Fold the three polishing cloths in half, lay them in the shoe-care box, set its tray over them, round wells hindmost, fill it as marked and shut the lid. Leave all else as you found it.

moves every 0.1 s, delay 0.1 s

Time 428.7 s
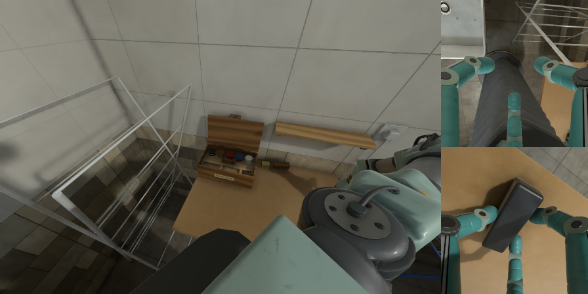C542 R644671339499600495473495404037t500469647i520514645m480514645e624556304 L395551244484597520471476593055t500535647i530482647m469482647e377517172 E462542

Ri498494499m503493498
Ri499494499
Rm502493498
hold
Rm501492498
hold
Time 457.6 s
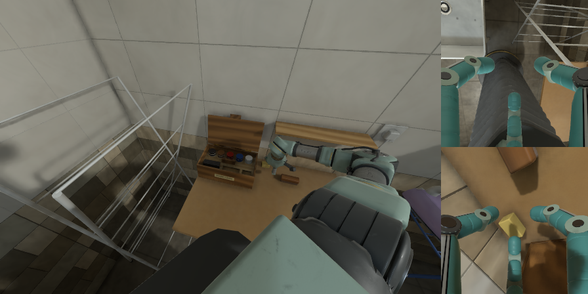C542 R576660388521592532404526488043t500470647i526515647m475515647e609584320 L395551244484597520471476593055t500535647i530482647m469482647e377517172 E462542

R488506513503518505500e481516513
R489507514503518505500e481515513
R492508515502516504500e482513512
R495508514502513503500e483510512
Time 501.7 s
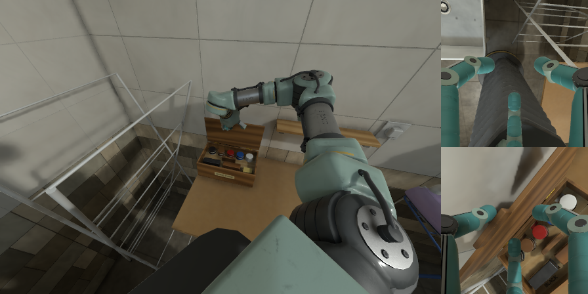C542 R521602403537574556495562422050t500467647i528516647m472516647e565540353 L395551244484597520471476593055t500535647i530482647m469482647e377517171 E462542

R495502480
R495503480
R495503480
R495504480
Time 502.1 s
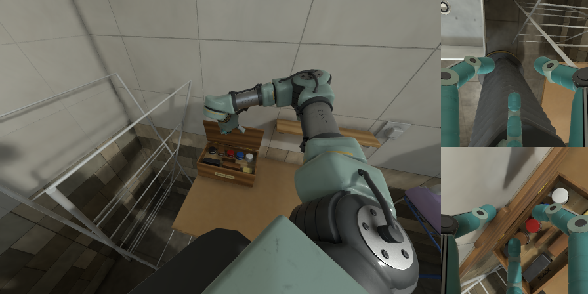C542 R519603398537574556495562422050t500467647i528516647m472516647e564540354 L395551244484597520471476593055t500535647i530482647m469482647e377517171 E462542

R496505480
R496506480
R496506482
R496506483e491499502
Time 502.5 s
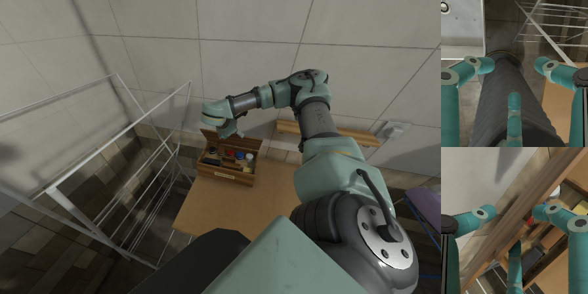C542 R517605390537574556495562422050t500467647i528516647m471517647e562540354 L395551244484597520471476593055t500535647i530482647m469482647e377517171 E462542

R496506485e491497502
R496505486e490494501
R498504488
R499503490
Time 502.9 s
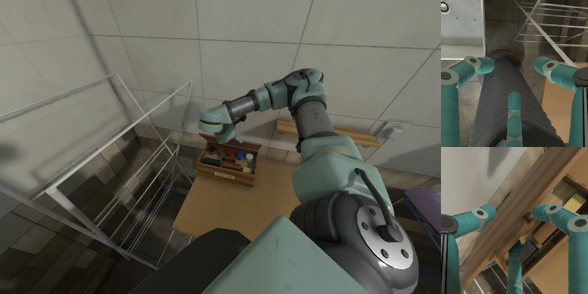C542 R515607386537574556495562422050t500467647i528516647m471517647e559539354 L395551244484597520471476593055t500535647i530482647m469482647e377517171 E462542

R499501494
hold
hold
hold
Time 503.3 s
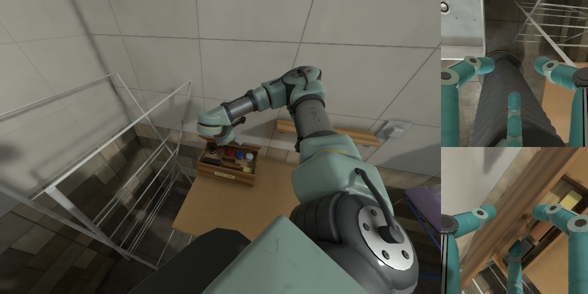C542 R515608384537574556495562422050t500467647i528516647m471517647e558538355 L395550244484597520471476593055t500535647i530482647m469482647e378517171 E462542

Rm500499500
R501499499
R501500497500500501500
R502502495500499501500
R501504493
R500506492m501498500
R498509490
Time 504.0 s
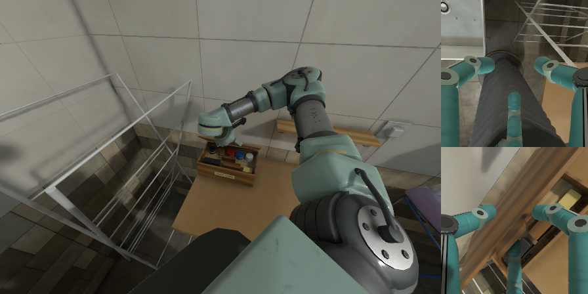C542 R515609382536574556495562422050t500467647i528516647m471517647e558539355 L395550244484597520471476593055t500535647i530482647m469482647e377517171 E462542

R498511489
R498513488
R498514488
R498515489
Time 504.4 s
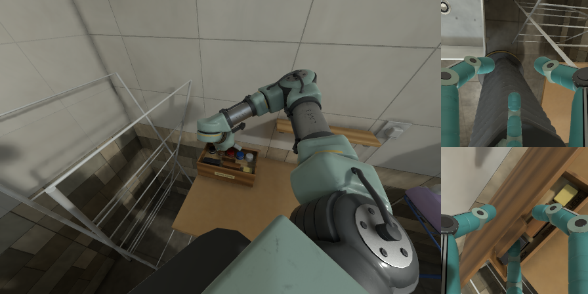C542 R514613379536574556495562422050t500467647i528516647m471516647e556542356 L395550244484597520471476593055t500535647i530482647m469482647e378517172 E462542

R498515490
R498516490m501500500
R498516490e487508502
R498517490e486507502
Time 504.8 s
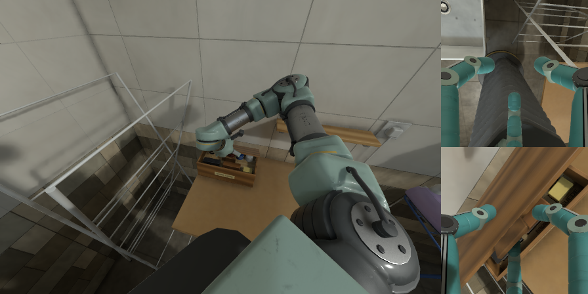C542 R513619375536574556495562422050t500467647i528516647m472516647e552545356 L395550244484597520471476593055t500535647i530482647m469482647e378517172 E462542

R498517491m500499499e486506502
R499517492m500499499e489508502
R499517493e489507502
R500517493e488509501
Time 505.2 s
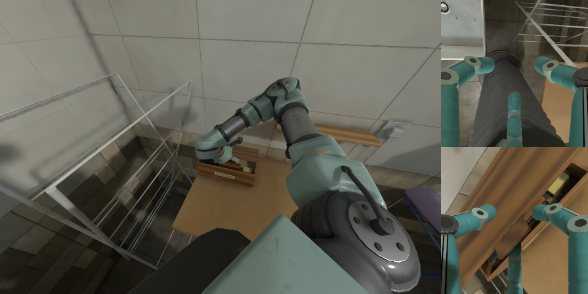C542 R512626373536574556495562422050t500467647i528516647m472517646e548548357 L395551244484597520471476593055t500535647i530482647m469482647e377517171 E462542

R499517494e488509501
R500516494e491509501
R500515495e492508501
R500514496e492506501
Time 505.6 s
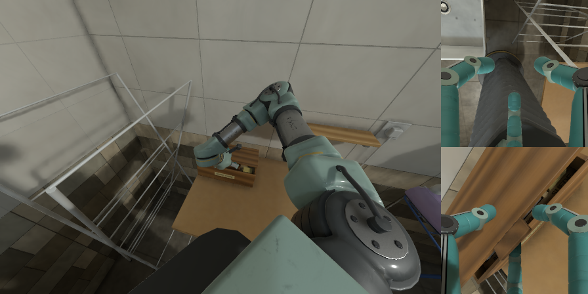C542 R511632371537574556495562422050t500467647i528516647m472517646e545550357 L395551244484597520471476593055t500535647i530482647m469482647e378517171 E462542

R500514497m500498500e490509500
R500512497e491508500
R500512497e492508500
R501510498e494506500
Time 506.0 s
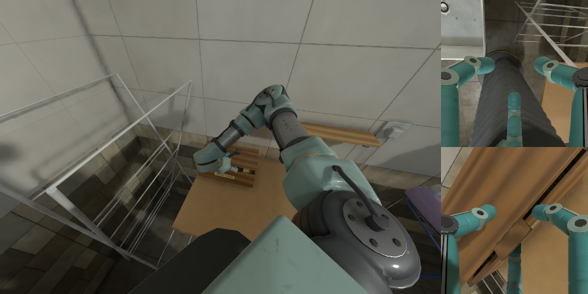C542 R511637370537574556495562422050t500467647i528516647m471516646e542553358 L395551244484597520471476593055t500535647i530482647m469482647e378517171 E462542

R501510499e495505501
R501509499
R500508499
R500507499
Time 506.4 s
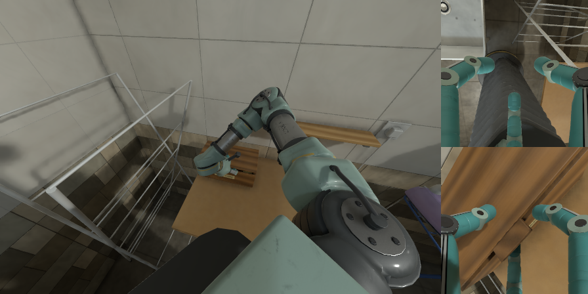C542 R511641369537574556495562422050t500467647i528516647m471516646e541555358 L395551244484597520471476593055t500535647i530482647m469482647e378517171 E462542

R501506499
R501505499
R501504499
R501504499m500499501e495501500
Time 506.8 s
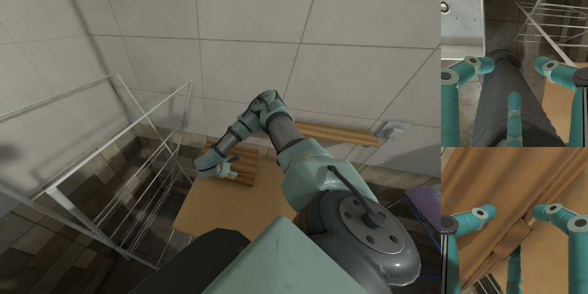C542 R511644369537574556495562422050t500467647i528516647m471516646e540557357 L395551244484597520471476593055t500535647i530482647m469482647e378517171 E462542

R501504500
R501503500
R501503500m501499500
R501503499
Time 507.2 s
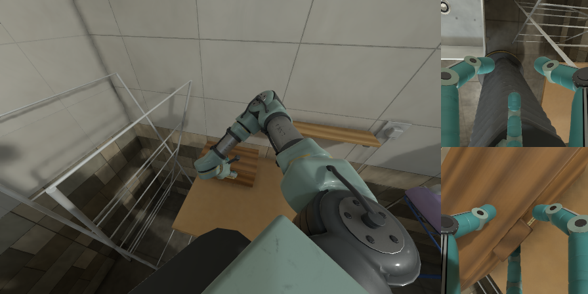C542 R511645370536574556495562422050t500467647i528516647m471516647e539557358 L395551244484597520471476593055t500535647i530482647m469482647e378517172 E462542

R501503499
R501502499m500501500
hold
hold
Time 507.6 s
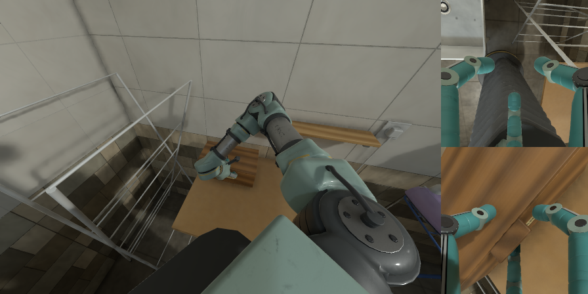C542 R511647369536574556495562422050t500467647i528516647m471516647e539558357 L395551244484597520471476593055t500535647i530482647m469482647e378517171 E462542

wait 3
R501499500
hold
hold
R500499495
R499498490i501500500
R496498481
R495497474500500501500t500497500i503502500m497502500e483500499
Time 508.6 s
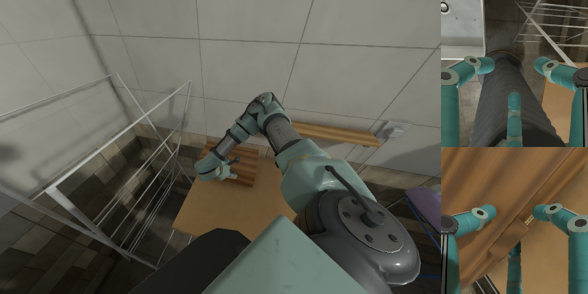C542 R511647368536574556495562422050t500467647i529516647m471517647e537558357 L395551244484597520471476593055t500535647i530482647m469482647e377517171 E462542

R497494470497501502500t500496500i504503500m496502500e488498499
R500490469494502504500t500497500i502502500m498501500
R508486470490503507500t500492499i507504499m493504499
R517483470487504508500t500497499i503501499m497502499
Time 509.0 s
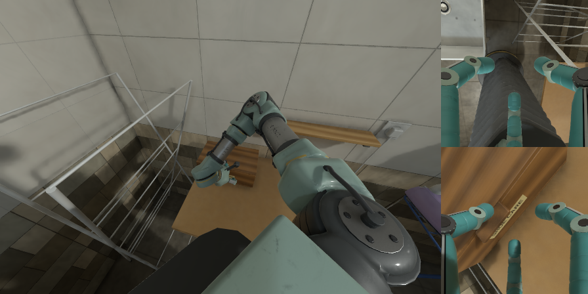C542 R510644358535577553492559419058t500463647i532519647m468518647e537556358 L395550244484597520471476593055t500535647i530482647m469482647e378517172 E462542

R525483472486504509500t500490500i509505500m491505499
R529486474486504510500t500497500i504502500m496502500
R530491475486503510500t500489500i510506500m490506500
R530496476486503510500t500497500i503502500m497502500
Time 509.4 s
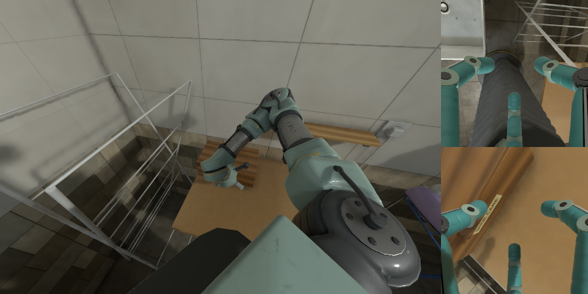C542 R517640348527588538483543412074t500455646i539522647m461522647e557554356 L395550244484597520471476593055t500535647i530482647m469482647e378517172 E462542

R531500477486502510500t500490500i509505500m491505500
R533503478487502509500t500497500i503502500m497502500e566504479
R532505480488502509500t500489500i510506500m490506500e561502476
R530506483490501508500t500497500i503502500m497502500e555502474
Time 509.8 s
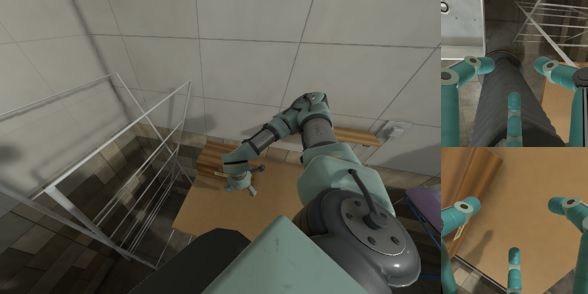C542 R527640340518596522476526406091t500446647i546527647m454527647e579556350 L395550244484597520471476593055t500535647i530482647m469482647e377517172 E462542

R524506487492501506500t500492500i507504500m493504500e544504477
R519505490494501504500
R511503494
R505501497498500501500
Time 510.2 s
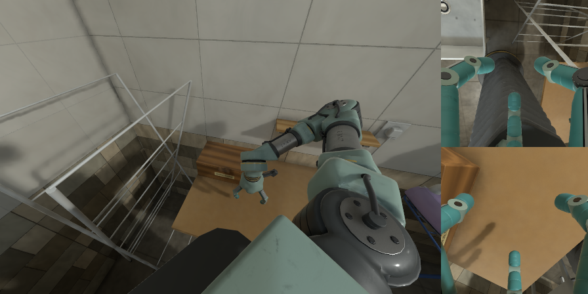C542 R535643335511599513474515405108t500438647i553531647m447531647e592557343 L395551244484597520471476593055t500535647i530482647m469482647e377517172 E462542

hold
hold
hold
R506501498499500501500t500499500i501501500m499501500
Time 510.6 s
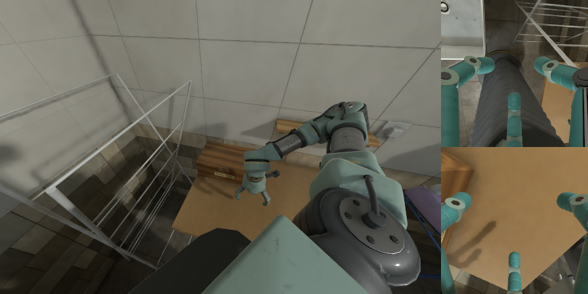C542 R536643335510599512474514405109t500437647i554531647m446531647e593557342 L395551244484597520471476593055t500535647i530482647m469482647e377517172 E462542

R513504497498501502500t500498500i502501500m497501500
R523507495496501504500t500498500i502501500
R532509494494500505500t500497500i503502500m497502500
R540510492493500507500t500497500i503502500
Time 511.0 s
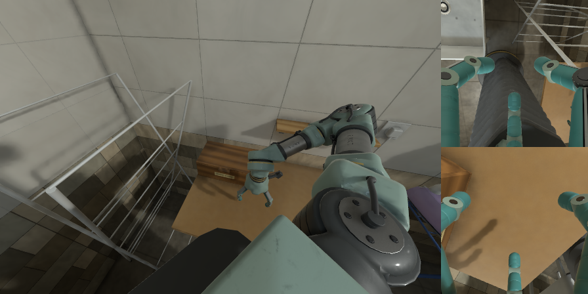C542 R539645334508599509473511404113t500436647i555532647m444532647e598558338 L395551244484597520471476593055t500535647i530482647m469482647e377517172 E462542

R546509492492500507500t500497500i503502500m497502500
R549506491t500494500i505503500m495503500
R550504492497501503500t500497500i503501500m497502500
R549503492t500492500i507504500m493504500
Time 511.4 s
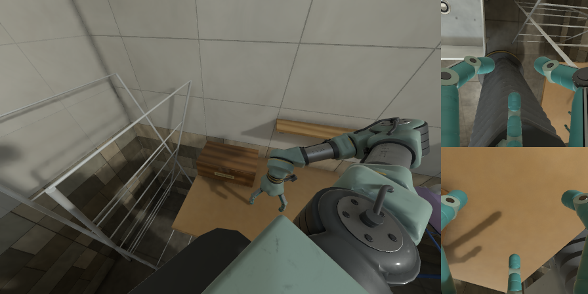C542 R556649331500600500473500404124t500430647i560535647m439535647e619559315 L395551244484597520471476593055t500535647i530482647m469482647e377517172 E462542

R549502493t500497500i503501500m497501500
R546501493t500492500i507504500m493504500
R542500494t500498500i502501500m498501500
R533499495t500494500i505503500m495503500
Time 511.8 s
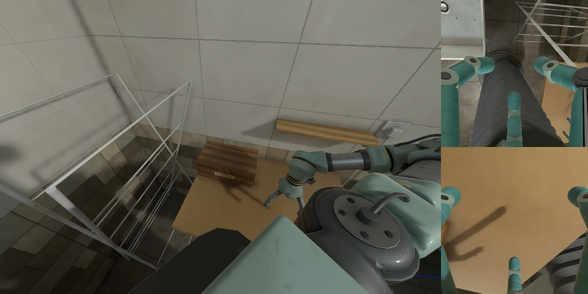C542 R572650329499600500472500404139t500422647i567539647m433539647e627556298 L395551244484597520471476593055t500535647i530482647m469482647e377517172 E462542

R524499496
R514499497
R506499499
hold
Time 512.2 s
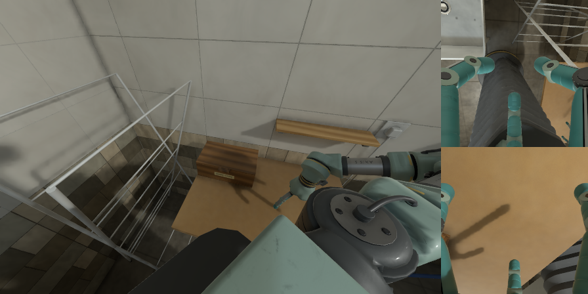C542 R580650328499600500472500404142t500418647i571541647m429541647e629555293 L395551244484597520471476593055t500535647i530482647m469482647e377517172 E462542

hold
hold
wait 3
R499499498
hold
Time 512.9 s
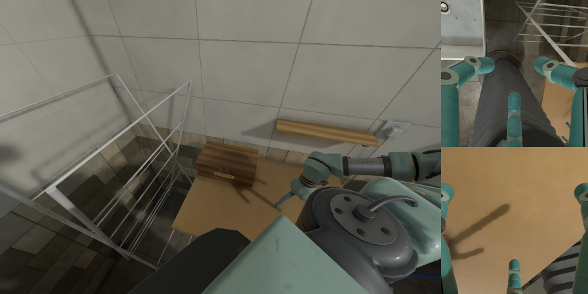C542 R580650328500600500472500404142t500418647i571541647m429541647e629555293 L395551244484597520471476593055t500535647i530482647m469482647e377517172 E462542

hold
hold
hold
hold
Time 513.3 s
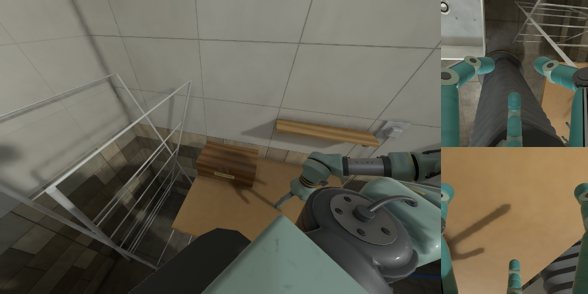C542 R580650328500600500472500404142t500418647i571541647m429541647e629555293 L395551244484597520471476593055t500535647i530482647m469482647e377517172 E462542

hold
hold
hold
hold
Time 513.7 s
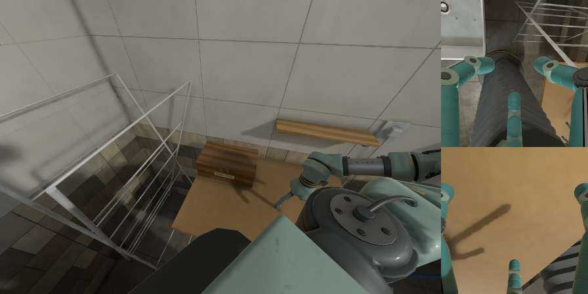C542 R580650328500600500472500404142t500418647i571541647m429541647e629555293 L395551244484597520471476593055t500535647i530482647m469482647e377517172 E462542

hold
hold
hold
hold
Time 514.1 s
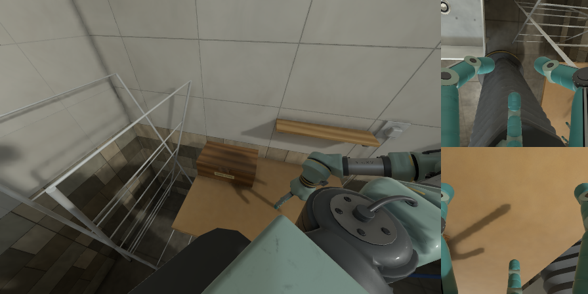C542 R580650328500600500472500404142t500418647i571541647m429541647e629555293 L395551244484597520471476593055t500535647i530482647m469482647e377517172 E462542

done
